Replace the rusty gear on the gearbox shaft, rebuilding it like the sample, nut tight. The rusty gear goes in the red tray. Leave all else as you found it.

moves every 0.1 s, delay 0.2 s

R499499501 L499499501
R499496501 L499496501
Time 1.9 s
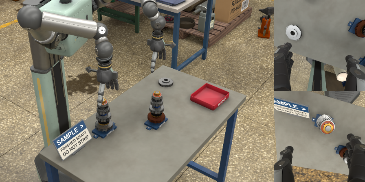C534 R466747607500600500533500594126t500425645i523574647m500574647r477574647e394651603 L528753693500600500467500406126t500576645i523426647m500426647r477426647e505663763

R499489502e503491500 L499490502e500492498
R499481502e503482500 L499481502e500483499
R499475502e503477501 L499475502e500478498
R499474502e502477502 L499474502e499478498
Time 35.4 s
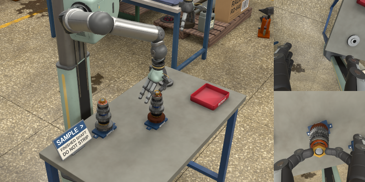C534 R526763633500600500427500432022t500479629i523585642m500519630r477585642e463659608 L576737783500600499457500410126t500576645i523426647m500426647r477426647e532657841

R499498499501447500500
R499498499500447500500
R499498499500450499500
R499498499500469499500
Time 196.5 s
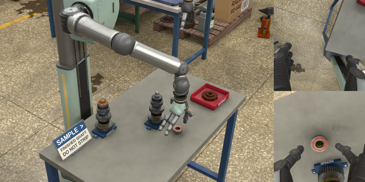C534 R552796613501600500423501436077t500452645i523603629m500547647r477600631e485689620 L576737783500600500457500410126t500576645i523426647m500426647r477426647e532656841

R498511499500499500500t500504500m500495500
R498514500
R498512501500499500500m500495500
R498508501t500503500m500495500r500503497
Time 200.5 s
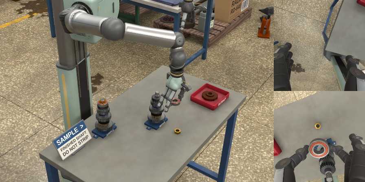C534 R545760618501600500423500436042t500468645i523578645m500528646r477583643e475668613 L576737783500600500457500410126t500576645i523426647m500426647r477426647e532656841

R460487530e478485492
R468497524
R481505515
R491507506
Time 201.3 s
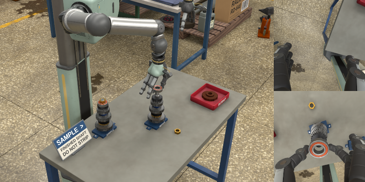C534 R526755632500600500423500436042t500468645i523578645m500528646r477583643e461660607 L576737783500600500457500410126t500576645i523426647m500426647r477426647e532656841

hold
hold
R499500499
hold
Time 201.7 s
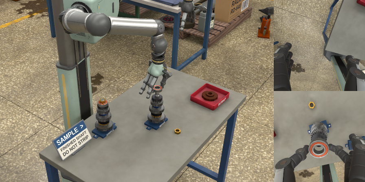C534 R526755633500600500423500436042t500468645i523578645m500528646r477583643e461660607 L576737783500600500457500410126t500576645i523426647m500426647r477426647e532656841

R499500500
hold
hold
R498503500
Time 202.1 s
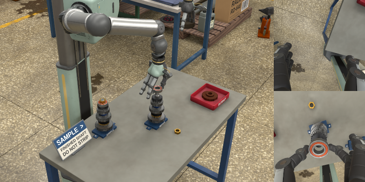C534 R526755632500600500423500436042t500468645i523578645m500528646r477583643e461660607 L576737783500600500457500410126t500576645i523426647m500426647r477426647e532656841

R498508500
R498512500
R499512500
R499511500
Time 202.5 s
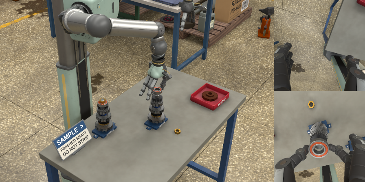C534 R526758632500600500423500436042t500468645i523578645m500528646r477583643e461661606 L576737783500600500457500410126t500576645i523426647m500426647r477426647e532656841

R499508500
R499503500
hold
hold
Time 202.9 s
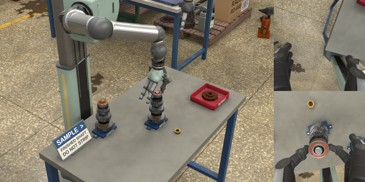C534 R526762632500600500423500436042t500468645i523578645m500528646r477583643e462664606 L576737783500600500457500410126t500576645i523426647m500426647r477426647e532656841

hold
R499499500
hold
hold
hold
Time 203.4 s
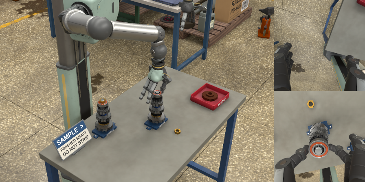C534 R526762632500600500423500436042t500468645i523578645m500528646r477583643e462664606 L576737783500600500457500410126t500576645i523426647m500426647r477426647e532656841

R499500500t500512497m500481495r500503498
Rt500502500m500497500r500501500
Rt500499500m500501500
hold
R499501500t500499500
Rt500499500m500500499r500499501
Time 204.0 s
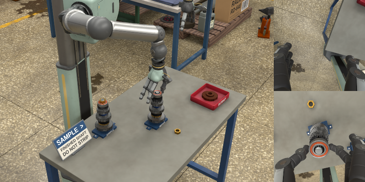C534 R526762632500600500423500436046t500467645i523578645m500530647r477584643e462664606 L576737783500600500457500410126t500576645i523426647m500426647r477426647e532656841

Rt500499500i500505498m500501500r500503498
R498498500t500499500
R498496501499500500500i500504498m500501500
R499492501498500501500
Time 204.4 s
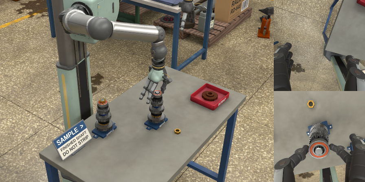C534 R526762632500600500423500436047t500466645i523580645m500531646r477584643e462664606 L576737783500600500457500410126t500576645i523426647m500426647r477426647e532656841

R499488501498500503500i500502499r500505497
R499486500498500503500t500501500i500511493r500510494e508488509
R499488500498500502500i500513492r500514490e507487509
R499493500i500513492r500509493
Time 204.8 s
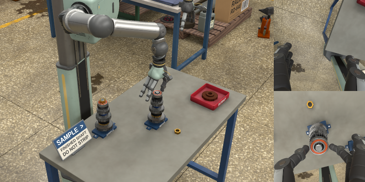C534 R526759633497600498423497436048t500466645i523583643m500532646r477585643e464662607 L576737783500600500457500410126t500576645i523426647m500426647r477426647e532656841

Ri500511492r500512491
Ri500507494r500510492
hold
Rt500511500m500494501
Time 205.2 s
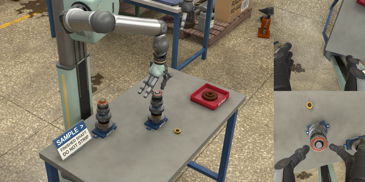C534 R526756633496600496423495436048t500467645i523599632m500532646r477597634e465659610 L576737783500600500457500410126t500576645i523426647m500426647r477426647e532656841

hold
Rt500509500m500493500
R498499500m500493500
hold
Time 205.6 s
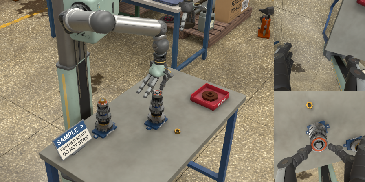C534 R526756633496600496423495436035t500474645i523599633m500527647r477602630e465659610 L576737783500600500457500410126t500576645i523426647m500426647r477426647e532656841

hold
hold
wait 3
R499504500
R499508500
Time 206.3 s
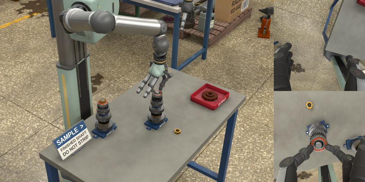C534 R526756633496600496423495436027t500477645i523599633m500521647r477602630e465659610 L576737783500600500457500410126t500576645i523426647m500426647r477426647e532656841

R499511500
R499514500
R498518500t500499501m500498500
R497523499t500498502m500496500
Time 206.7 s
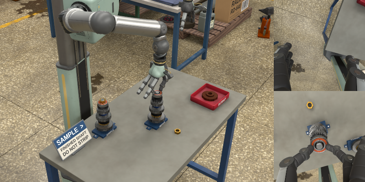C534 R527758633497600496423495436027t500478644i523599633m500523646r477602630e465660609 L576737783500600499457500410126t500576645i523426647m500426647r477426647e532656841

R498522498t500497503m500495501
R497519498
R497520498
R497519497
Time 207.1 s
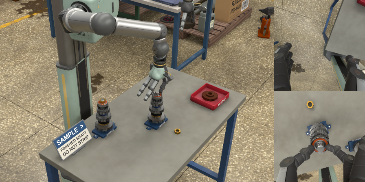C534 R527761633497600496423495436026t500479644i523599633m500523646r477602630e466662609 L576737783500600499457500410126t500576645i523426647m500426647r477426647e533656840

R497514497
R497506497
R497499498
R497492498i500501499
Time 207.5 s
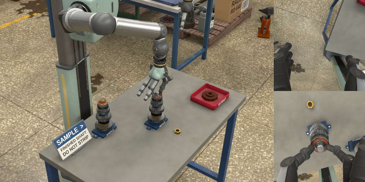C534 R527760633497600496423495436025t500479645i523599633m500521647r477602630e466662609 L576737783500600499457500410126t500576645i523426647m500426647r477426647e533656840

R497491499
hold
hold
hold
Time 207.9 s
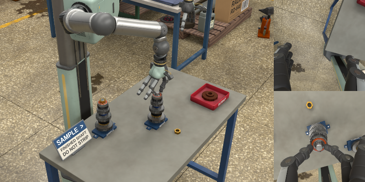C534 R526758633496600497423495436025t500476647i523597634m500518647r477602630e465660609 L576737783500600500457500410126t500576645i523426647m500426647r477426647e532656841

hold
Rt500492502i500503497m500508502
R499500500t500477504i500504497m500526505
Rt500461501m500544502r500501499
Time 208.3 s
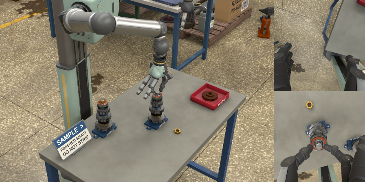C534 R526758633496600496423495436025t500475647i523597634m500518647r477602630e465660609 L576737783500600500457500410126t500576645i523426647m500426647r477426647e532656841

Rt500456497i500507494m500547498
Rt500467495i500504496m500534495
Rt500480495i500503497
hold
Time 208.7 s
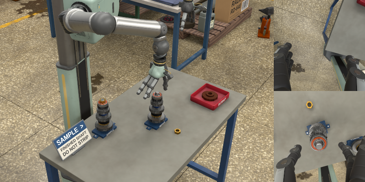C534 R526758633496600496423495436107t500438649i523601631m500563650r477602630e465660609 L576737783500600500457500410126t500576645i523426647m500426647r477426647e532656841

Rt500495498
R499500499t500499499m500499500
R501504498500499500500t500504499m500495499
R503508496500498500500t500508499m500492499
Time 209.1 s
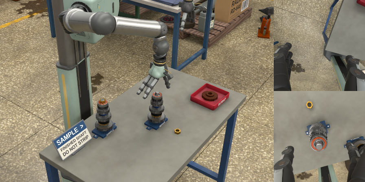C534 R526758633496600496423495436126t500425646i523602629m500574647r477601630e465660609 L576737783500600500457500410126t500576645i523426647m500426647r477426647e532656841

R506511494501497500500t500510499m500490499
R507514493501496499500t500510499m500490499
R508515493500495499500t500509500m500490500
R507514493500496499500t500507500m500489500
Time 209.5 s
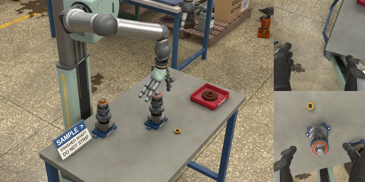C534 R529763631496600497426495433108t500436645i523602629m500562646r477601630e467663610 L576737783500600500457500410126t500576645i523426647m500426647r477426647e532656841

R507514494500496499500t500506500m500489500
R507514493500496499500t500506500m500488500
R507515493501495500500t500507500m500488496
R508514493501495500500t500508499m500488491
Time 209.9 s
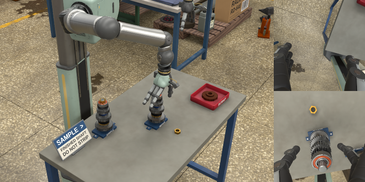C534 R533769628497600497430496429090t500442645i523602629m500551646r477601630e470666610 L576737783500600500457500410126t500576645i523426647m500426647r477426647e532656841

R508514493500496499500t500508499m500489487
R508514493500496499500t500509498m500490488
R507514493500496499500t500509495m500496493
R507514493500496499500t500510492m500497496e507515502
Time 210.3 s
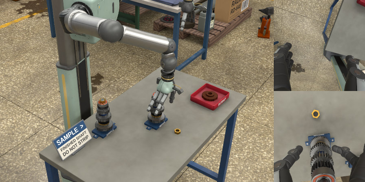C534 R537776624498600498436497424064t500451644i523602629m500533634r477601630e474670612 L576737783500600500457500410126t500576645i523426647m500426647r477426647e532656841

R507514493501496499500t500510489e507517502
R507515493501496499500t500510488
R508514493500496499500t500506496m500497499r500501499
R507514493500496499500t500503502i500496503m500491497r500499501
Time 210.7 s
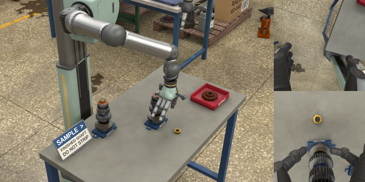C534 R541783622499600499441498420048t500465634i523602629m500531630r477601630e476676613 L576737783500600500457500410126t500576645i523426647m500426647r477426647e532656841

R507514493500495500500t500497501i500501500m500500501r500501499
R507514493500495500500t500500497
R508514493500496499500t500501496m500505502r500502498
R508514493501496499500e508518505
